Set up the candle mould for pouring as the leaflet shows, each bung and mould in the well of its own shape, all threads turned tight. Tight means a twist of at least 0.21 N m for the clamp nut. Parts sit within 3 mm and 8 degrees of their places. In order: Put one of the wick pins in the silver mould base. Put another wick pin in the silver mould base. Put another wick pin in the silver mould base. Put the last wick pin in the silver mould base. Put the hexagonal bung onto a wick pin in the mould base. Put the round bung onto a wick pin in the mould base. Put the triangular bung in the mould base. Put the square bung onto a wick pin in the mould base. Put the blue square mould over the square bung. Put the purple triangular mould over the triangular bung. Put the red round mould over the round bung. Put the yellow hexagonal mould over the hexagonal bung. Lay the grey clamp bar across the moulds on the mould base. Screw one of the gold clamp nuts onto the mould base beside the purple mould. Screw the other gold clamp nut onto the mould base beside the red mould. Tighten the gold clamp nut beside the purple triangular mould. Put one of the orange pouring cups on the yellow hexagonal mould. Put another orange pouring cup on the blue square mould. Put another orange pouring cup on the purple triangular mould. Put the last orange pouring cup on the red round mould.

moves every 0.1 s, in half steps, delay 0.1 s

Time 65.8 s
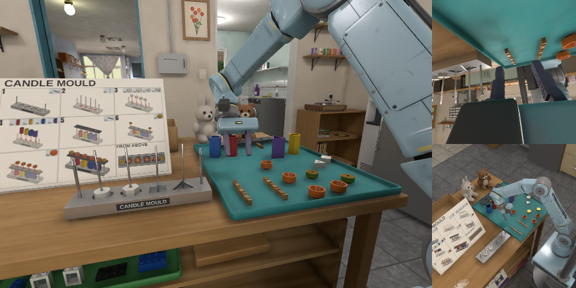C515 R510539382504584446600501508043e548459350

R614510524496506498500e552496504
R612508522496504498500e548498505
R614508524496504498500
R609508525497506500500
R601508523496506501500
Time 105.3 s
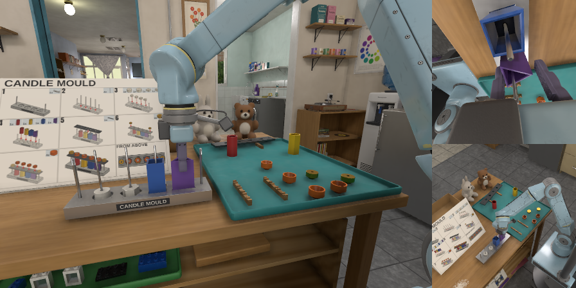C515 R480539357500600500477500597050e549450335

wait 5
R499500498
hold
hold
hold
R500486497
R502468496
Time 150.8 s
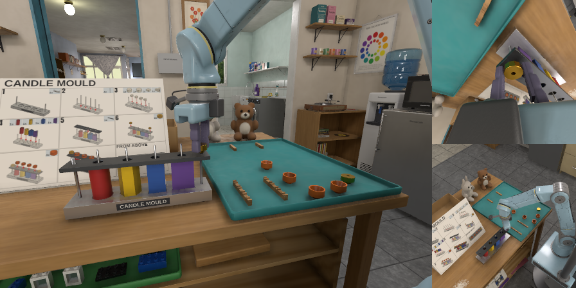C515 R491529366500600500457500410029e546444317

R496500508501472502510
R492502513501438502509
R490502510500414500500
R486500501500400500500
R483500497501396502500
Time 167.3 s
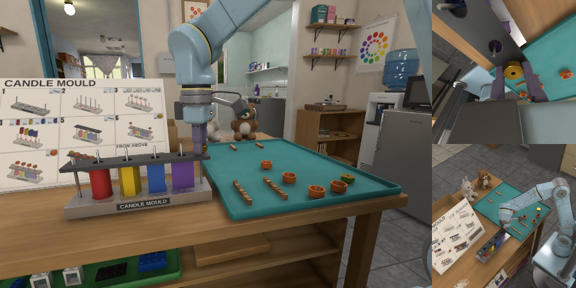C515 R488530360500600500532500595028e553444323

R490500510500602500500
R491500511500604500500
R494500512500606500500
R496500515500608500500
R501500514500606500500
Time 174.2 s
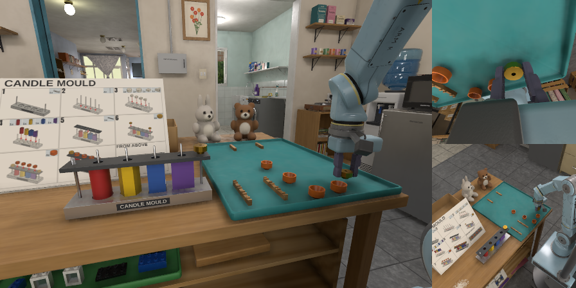C515 R572549372500600500600500507029e570441315

R401448485500426500500
R395452485500424503500
R391460482498424501500
R388462482500424500500
R386464482500424500500
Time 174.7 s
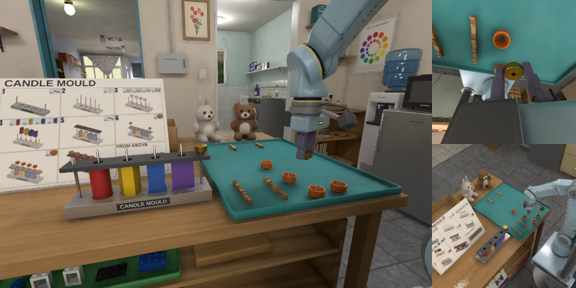C515 R544536367501600500572500570029e567439304

R387466483500426503500
R389468484498426501500
R388466482498426501500
R386466482500424503500
R387466483501426502500
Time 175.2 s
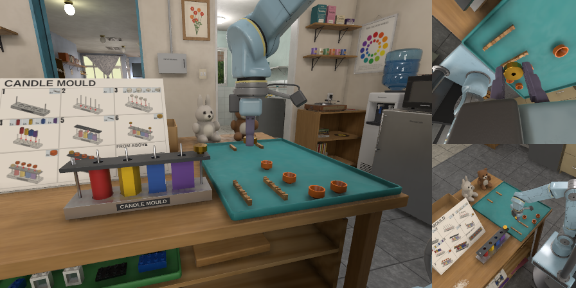C515 R513526362501600500508500600029e562440306

R388466485500426500500
R389468484500428500500
R389472484498430501500
R394478483498434501500
R401488485498438501500
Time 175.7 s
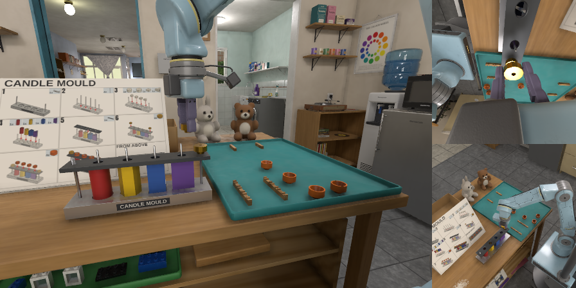C515 R483518357501600500443501582029e551443315

R402496484501442502500
R409504487501448502500
R412508487500452500500
R412512487500454500500
R415512488500456500500
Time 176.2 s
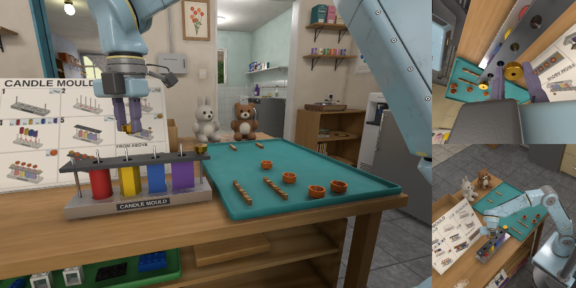C515 R457518352501600500410501543029e535451326

R413512486498454501500
R417514488498456501500
R431520490501464502500
R453526492501474502500
R476518495
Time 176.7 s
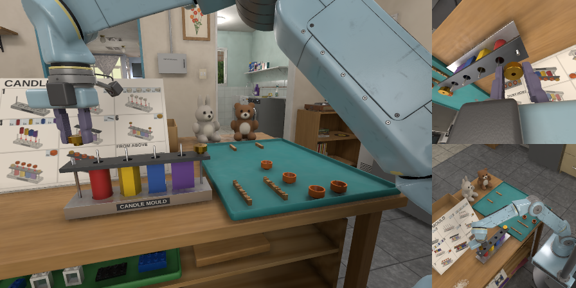C515 R436522349501600500400501506029e516463332

R492508499500496500500
hold
hold
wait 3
R501502502
R500506500
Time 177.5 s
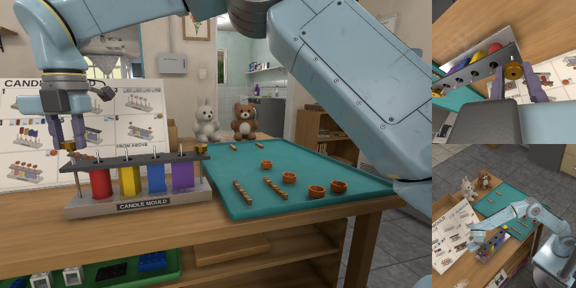C515 R434524348501600500400501503029e513466332

R500510500
R500512500
R500512500
R500510500
R500510500
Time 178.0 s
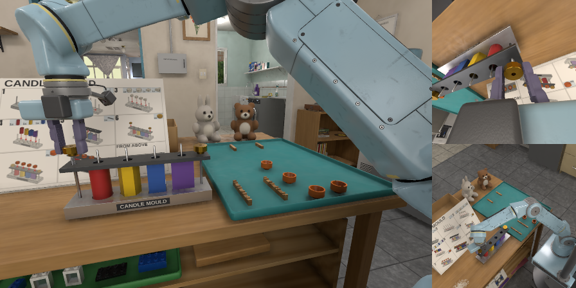C515 R434527348501600500400501503029e513466333

R500512500
R500512500
R502512499500500500500
R502508499
hold
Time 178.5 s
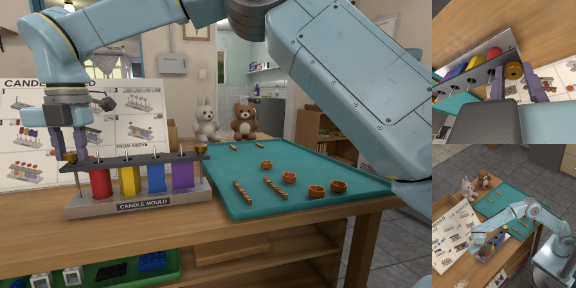C515 R434530348500600500400500502029e513466333

hold
R500502497500530500505
R499502496500560500500
R497502492500582500500
R494502492500598500500
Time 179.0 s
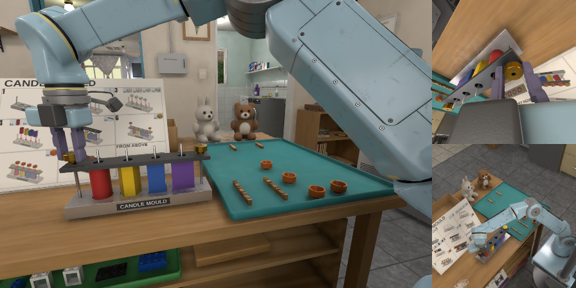C515 R434530347500600500405500531029e513466332

R493502493500604500500
R491502494500606500500
R490502497499608498500
R489502498499606498500
R488502501500606500500
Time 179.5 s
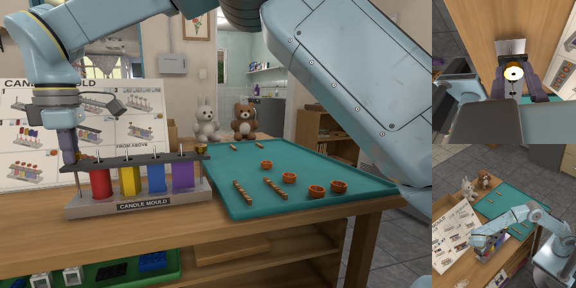C515 R431530345500600500472500596029e510465326

R490502503502610499500
R489502505500610497500
R490502507499612498500
R493502510500612500500
R494502512499610498500
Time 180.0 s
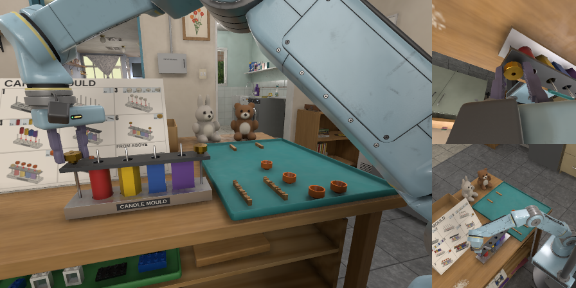C515 R428530346500600500567500574029e505467321

R497502512499612498500
R498502514500612500500
R501502514500610500500
R504502512499610498500
R507502513499610498500
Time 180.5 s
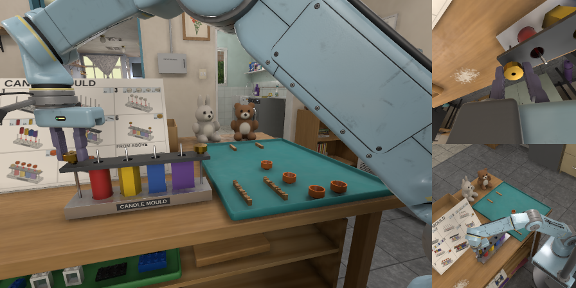C515 R427530349500600500598500479029e501469317

R508502511499610498500
R510502510499612498500
R512502506502608499500
R514502505502610499500
R512502503499610498500
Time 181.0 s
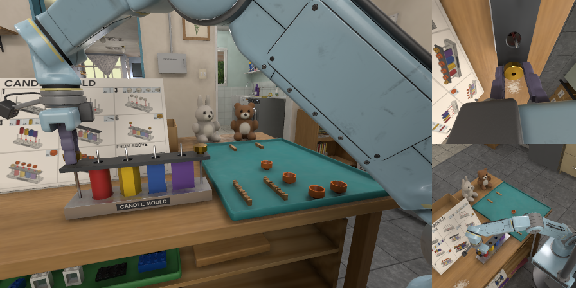C515 R429530352500600500531500405029e500470312

R513502501499608498500
R510502497500600500500
R508502497502584499500
R504502499502554499500
R500502500500524500500
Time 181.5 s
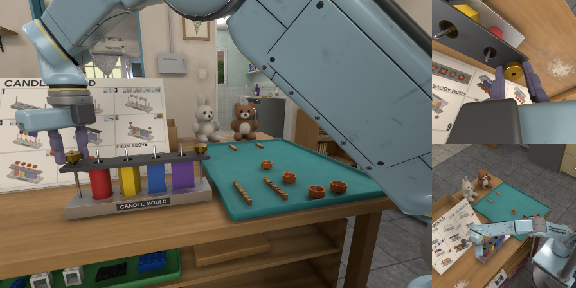C515 R432530351500600500446500416029e499469305

hold
R498502501
R498502501500498500510
R496502505500480500508
R497502510501452502500
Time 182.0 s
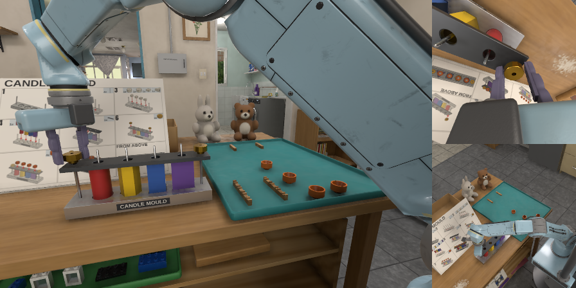C515 R432530351500600500443500418036e498469304

R494500509501426502500
R487498507500406500500
R482500503500392500500
R483500497500392500500
R484498495500392500500
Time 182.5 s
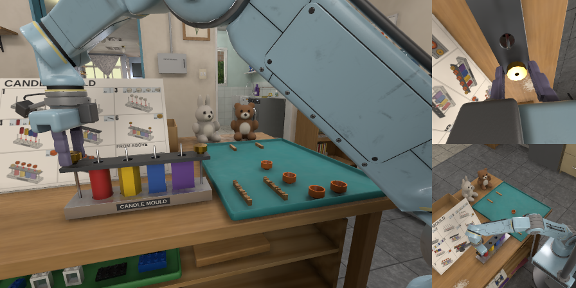C515 R429530353500600500521500402037e499470310

R484500492500392500500
R487500489498390501500
R491500484498388501500
R494500485500386500500
R497500482501384502500
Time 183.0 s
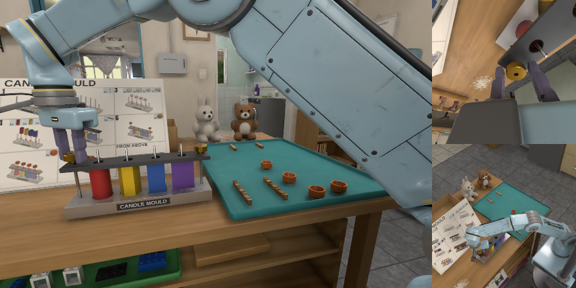C515 R426530350500600500595500469037e500471316

R500500483500386500500
R504500482500386500500
R507500483500386500500
R512500486500388500500
R513500491500392500500
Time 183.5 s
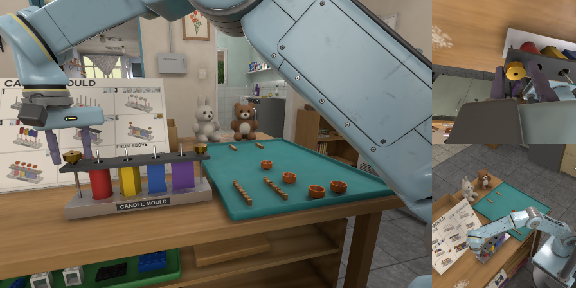C515 R427530345500600500572500569037e503469320

R514500492498392501500
R515500494498392501500
R519500499501390502500
R517500503501392502500
R516498505500394500500
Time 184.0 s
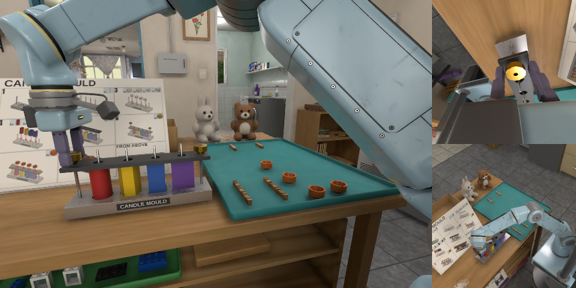C515 R431530344500600500478500597037e509466325

R514502509500394500500
R513500511498396501500
R509500513500396500500
R506500515500396500500
R503500515500398500500
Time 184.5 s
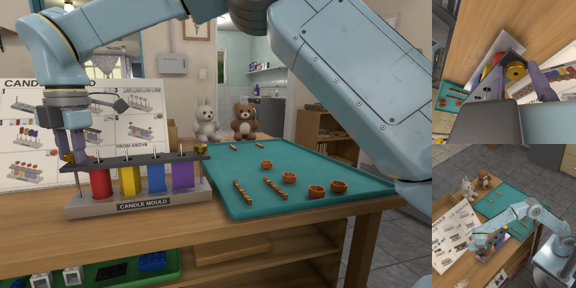C515 R434530347500600500406500534037e513465331

R501500514498408501500
R497500512498418501500
R496500508500450500489
R496500498500506500500
R496500491500554500500
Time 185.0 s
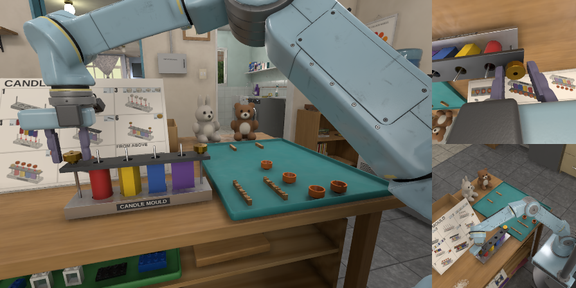C515 R434530350500600500405500469032e514468336

R500500490500584500500
R499500488500598500495
R496500488502604499495
R495500489502604499500
R491500491500604500500
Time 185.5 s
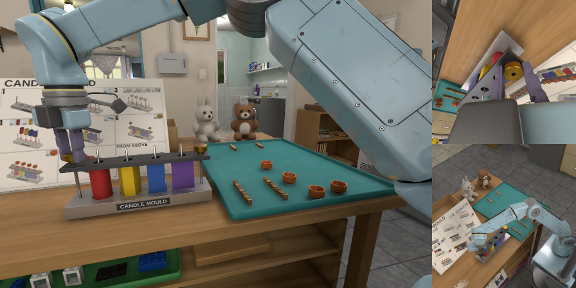C515 R433530347500600500413500550029e513466331

R490500493500604500500
R488500494500606500500
R488500497499608498500
R487500499499608498500
R487500502500610500500
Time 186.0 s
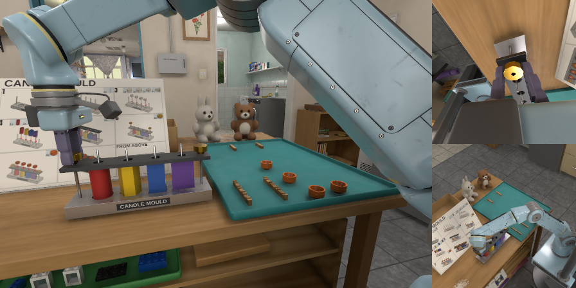C515 R431530345500600500495500600029e509466325

R486500505500610500500
R489500508500610500500
R490502510500610500500
R492502513499608498500
R493502515499610498500
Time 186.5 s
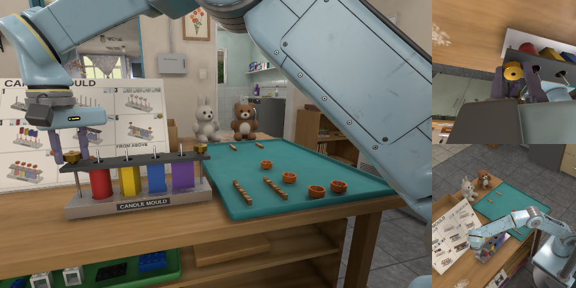C515 R427530346500600500583500556029e504468320

R496502515502610499500
R499502516502610499500
R503502515500610500500
R505502514500608500500
R508502511499608498500
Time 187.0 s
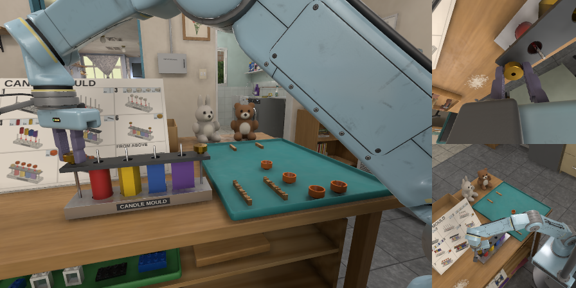C515 R427530350500600500590500456029e501470316

R510502510499610498500
R511502509499608498500
R512502506502610499500
R514502502502608499500
R513502501500608500500
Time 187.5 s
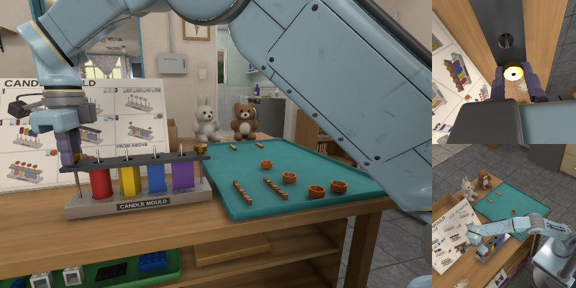C515 R430530352500600500508500400029e499470310

R512502499499596498500
R510500497499582498500
R506500498500550500500
R503500500500520500500
R500500500500504500500
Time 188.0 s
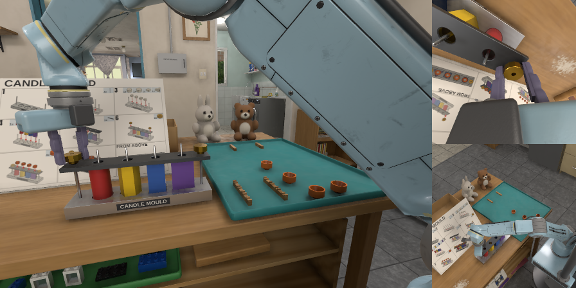C515 R432530351500600500443500418029e498469304

hold
R501500502500498500510
R499500506500478500509
R497500510500452500500
R491500509500424500500
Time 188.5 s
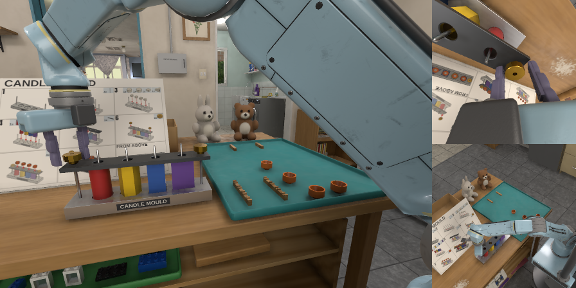C515 R432530352500600500451500413038e499469305

R486500505500402500500
R484500502500394500500
R483500497501392502500
R484500495500390503500
R486500491500392500500
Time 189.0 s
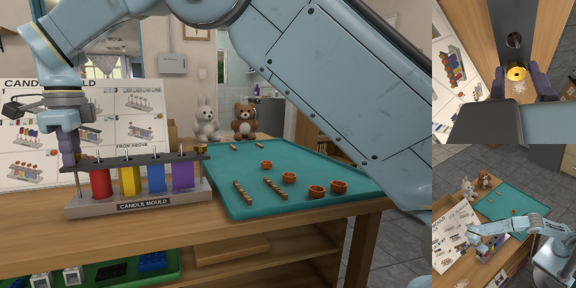C515 R428530353500600500542500409038e499470312

R487500489500390500500
R488500484500388500500
R493500483500386500500
R497500482500384500500
R503500483500386500500
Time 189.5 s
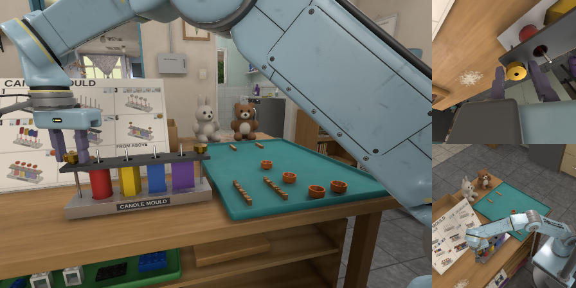C515 R426530349500600500600500492038e500471317

R505500484500386500500
R508500484500388500500
R511500485500388500500
R513500488500390500500
R515500494500392500500
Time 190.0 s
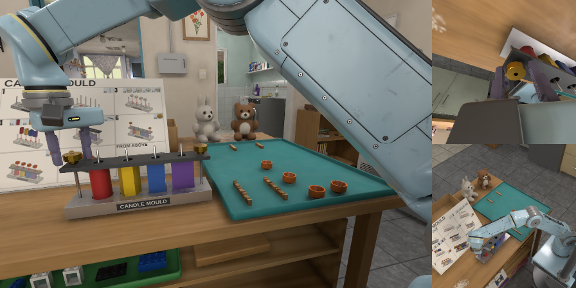C515 R428530345500600500555500583038e505468321

R516500495498390501500
R517500500498390501500
R517500503500392500500
R516500505501392502500
R514500509500396500500
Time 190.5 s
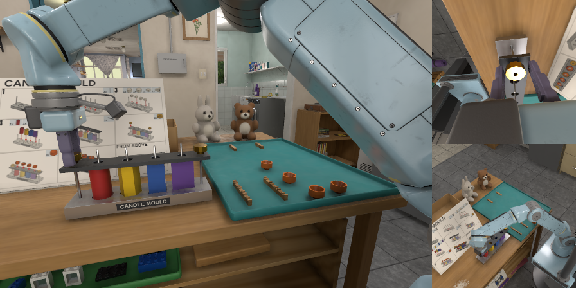C515 R432531344500600500457500590038e510465326

R512498513500394500500
R509500513498396501500
R508500514498396501500
R503502515500398500500
R498500514500408500500
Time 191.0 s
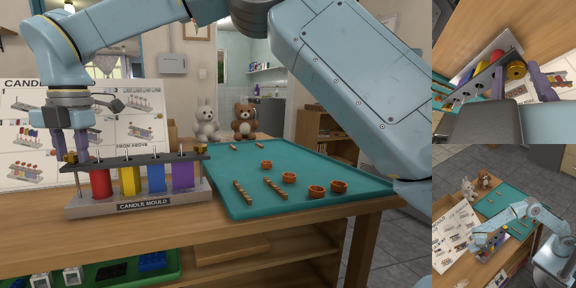C515 R435530348500600500401500514038e514466333

R497500512500420500500
R495500506500456500488
R496500498500512500500
R496500491500558500500
R499500488500586500500
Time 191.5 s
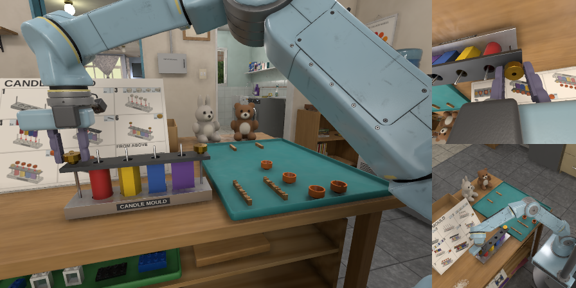C515 R434530349500600500402500480029e513468336

R498500487500600500500
R496500488500604500494
R493500490500602500500
R491500491500604500500
R490500493502606499500
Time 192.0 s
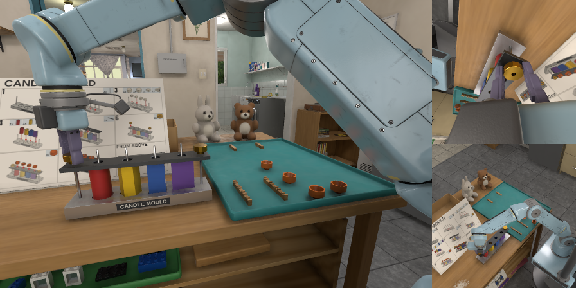C515 R433530346500600500426500567029e512466330

R486500495502606499500
R486500498500608500500
R486500501500610500500
R485500503500610500500
R487500507500608500500
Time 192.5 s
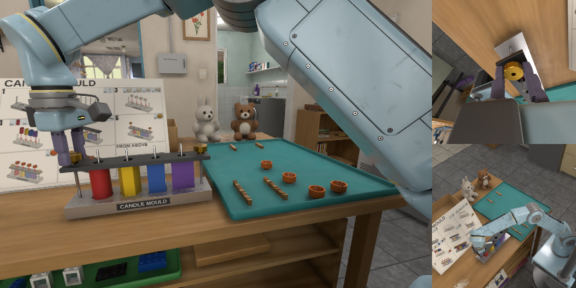C515 R430530345500600500518500598029e508466324

R487500509500608500500
R488500511499608498500
R492500513499608498500
R493502515502610499500
R496502515502608499500
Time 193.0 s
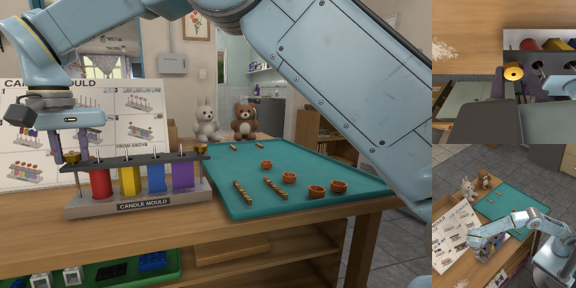C515 R427530347500600499594500535029e503469319

R499502516502608499500
R503502515500610500500
R505502514500608500500
R508502511499610498500
R510502510499610498500
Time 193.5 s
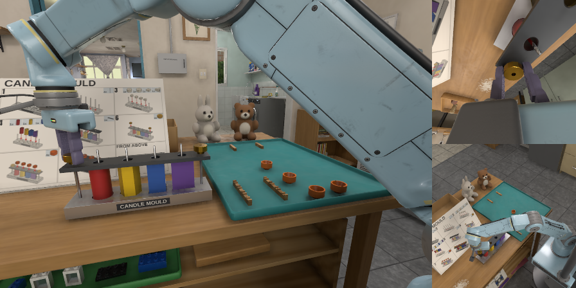C515 R427531351500600500579500438029e500470315

R511502509499610498500
R514502505500610500500
R514502502502610499500
R513502501500610497500
R512502499499596498500
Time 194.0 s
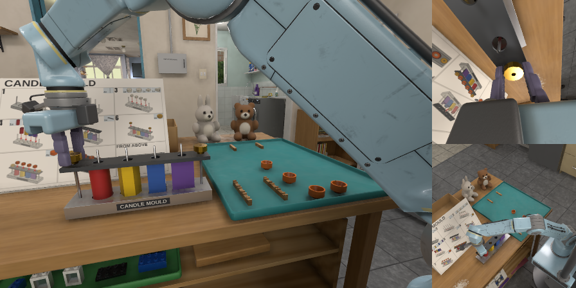C515 R431531352500600500486500401029e499469309

R508500497500578500500
R504500499502548499500
hold
hold
R497500507501470502510
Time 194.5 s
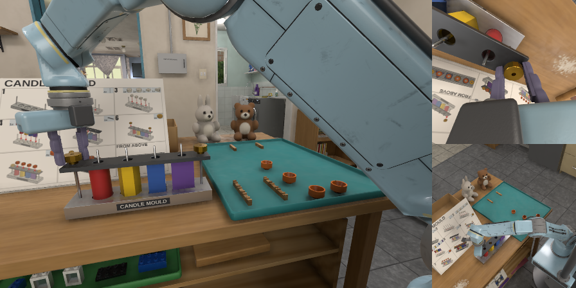C515 R432531351500600500442500419029e498470304

R495500511501440502508
R490500510500414500500
R485500503500398500500
R483500500500392500500
R483500497500392500500
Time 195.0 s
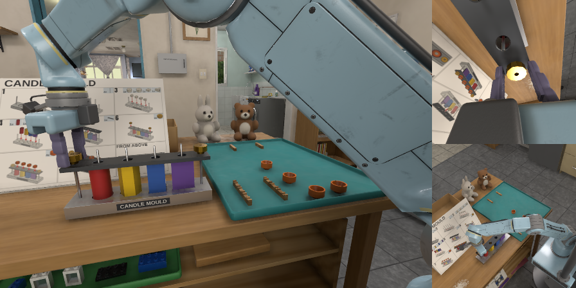C515 R430531353500600500509500400037e499470310

R485500493500392500500
R486500491500390500500
R488500487498390501500
R491502484498386501500
R495500484500386500500
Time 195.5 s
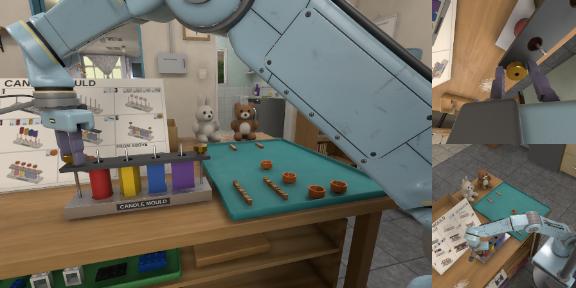C515 R426531350500600500590500456037e500471316

R499498481501384502500
R503500483500384500500
R505500484500386500500
R508502484500388500500
R512500486500388500500
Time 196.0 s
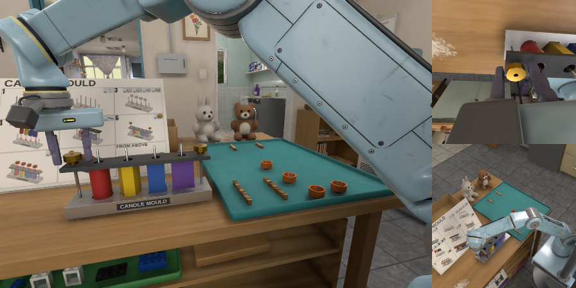C515 R426531346500600500581500559037e503469320

R515498489500390500500
R515500494498392501500
R518500497498390501500
R516500501500392500500
R517498503501390502500
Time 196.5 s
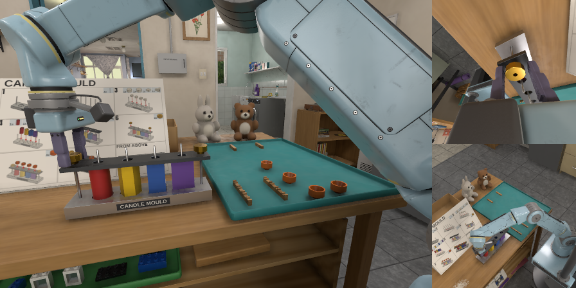C515 R431531344500600500491500600037e508466324

R515500507500394500500
R514500509500396500500
R511502512500394500500
R511498515498398501500
R506500515498398501500
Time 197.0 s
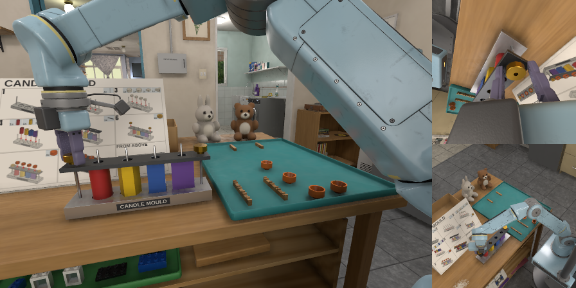C515 R434531346500600500411500546037e513465330

R502500516500398500500
R498500514500410500500
R495500511500424500489
R495500504500470500500
R496500495500528500500
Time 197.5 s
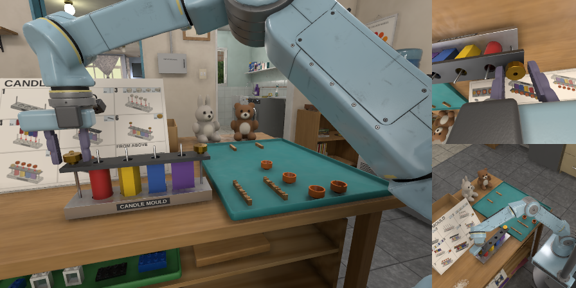C515 R434531350500600500405500468034e514468336

R497502490500570500500
R499502488500592500494
R496502488500600500500
R495502489500604500500
R492502489500604500500
